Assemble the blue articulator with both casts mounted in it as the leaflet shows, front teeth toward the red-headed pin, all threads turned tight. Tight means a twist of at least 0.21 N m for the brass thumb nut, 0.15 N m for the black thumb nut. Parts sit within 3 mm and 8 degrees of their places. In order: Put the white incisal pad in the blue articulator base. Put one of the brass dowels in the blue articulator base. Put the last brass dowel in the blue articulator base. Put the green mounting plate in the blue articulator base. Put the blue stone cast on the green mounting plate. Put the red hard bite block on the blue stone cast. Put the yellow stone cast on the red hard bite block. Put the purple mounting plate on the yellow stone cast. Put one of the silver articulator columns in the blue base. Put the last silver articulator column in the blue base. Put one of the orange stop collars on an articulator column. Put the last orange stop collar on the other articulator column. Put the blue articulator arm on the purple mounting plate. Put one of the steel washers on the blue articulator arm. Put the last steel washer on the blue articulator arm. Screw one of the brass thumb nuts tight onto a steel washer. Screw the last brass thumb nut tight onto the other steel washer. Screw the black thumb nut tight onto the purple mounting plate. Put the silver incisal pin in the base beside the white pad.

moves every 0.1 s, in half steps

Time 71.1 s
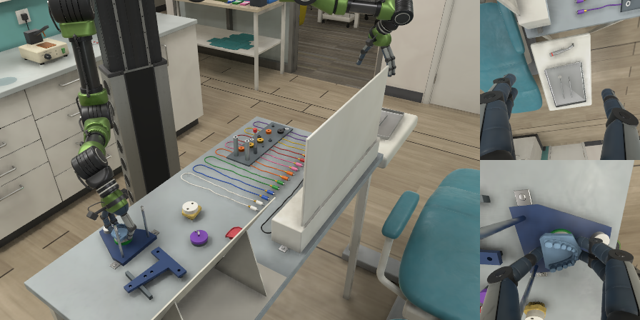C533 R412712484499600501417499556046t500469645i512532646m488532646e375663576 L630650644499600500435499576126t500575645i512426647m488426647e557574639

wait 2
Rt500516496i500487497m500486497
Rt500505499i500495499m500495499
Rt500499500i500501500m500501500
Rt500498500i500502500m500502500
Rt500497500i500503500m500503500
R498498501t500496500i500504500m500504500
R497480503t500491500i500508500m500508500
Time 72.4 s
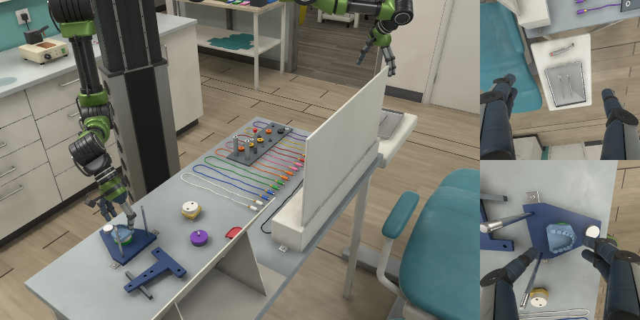C533 R413699484499600501417499556067t500458645i512541646m488542646e376663575 L630650644499600500435499576126t500575645i512426647m488426647e557574639

R548406503502496499500
R575420507502494499500
R596434507500492500500
R614454510500492500500
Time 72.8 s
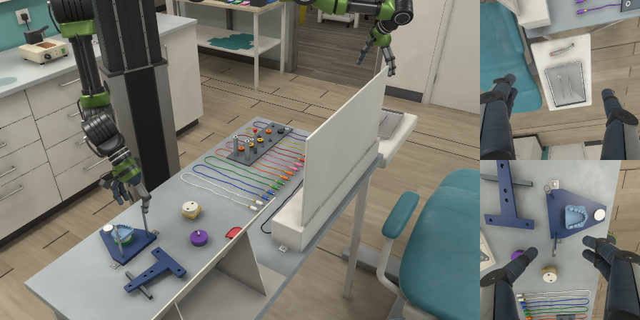C533 R428685485499600501415499553068t500457645i512542646m488542646e380661568 L630650644499600500435499576126t500575645i512426647m488426647e557574639

R621470512500492500500
R627484512500492497500
R627494512500492497500
R625502510499492498500
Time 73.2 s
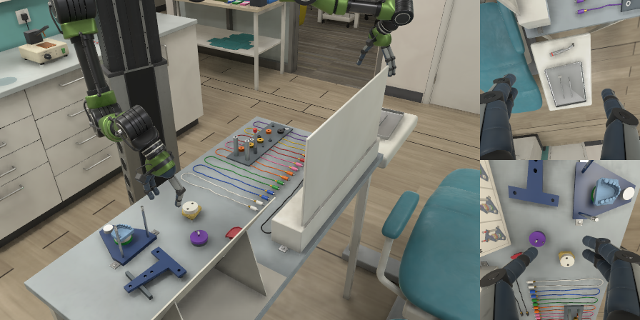C533 R451682487499600501413499548068t500457645i512542646m488542646e389659562 L630650644499600500435499576126t500575645i512426647m488426647e557574639

R625508510499492498500
R625516510499492498500
R624526512500492497500
R621538512500492497500
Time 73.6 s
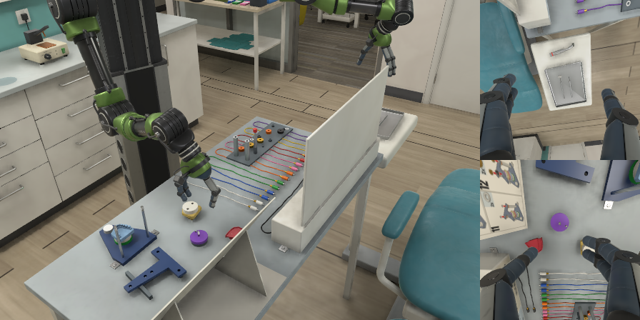C533 R475686488499600501410499544069t500457645i512542646m488542646e400654556 L630650644499600500435499576126t500575645i512426647m488426647e557574639

R615550511499492498500
R601566510497492497500
R584580509497494497500
R558594506499494496500
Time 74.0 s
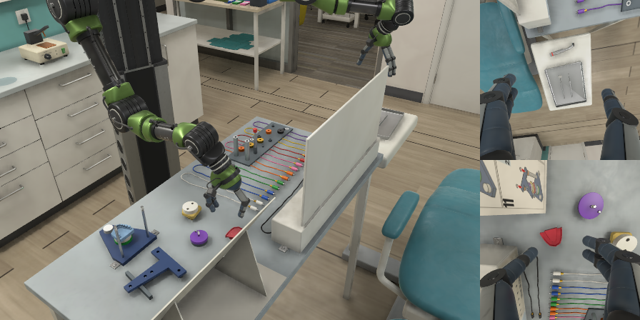C533 R492697490499600500408499540069t500457645i512542646m488542646e410649553 L630650644499600500435499576126t500575645i512426647m488426647e557574639

R537598503
R515586503
R503564500499498498500
R497538500
